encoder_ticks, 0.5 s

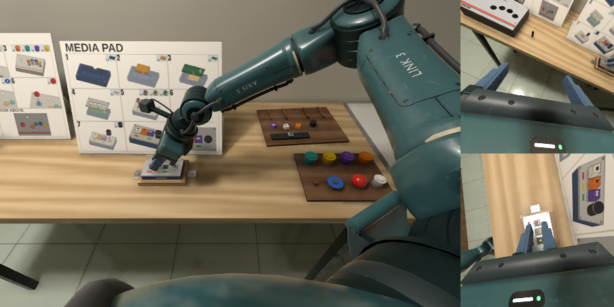R joints 105 33 -126 99 -80 24 -2, 524 -56 49, 29 52 -80, 87 -48 0, 19. L joints -5 56 36 132 -109 84 7, 415 377 208, 74 -19 -64, -25 -97 -1, 110. Torso joints 328. Base. Head -29 45. Camera 101 -39 458, 62 -34 -71, -48 -88 0
3240,2418,610,3174,1143,2321,2024,19,1995,2681,2460,3550,808,3003,2129,110,328,0,0,2048,1719,2560

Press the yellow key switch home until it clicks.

3249,2423,617,3176,1155,2339,2016,19,1995,2681,2460,3550,808,3003,2129,110,328,0,0,2048,1719,2560
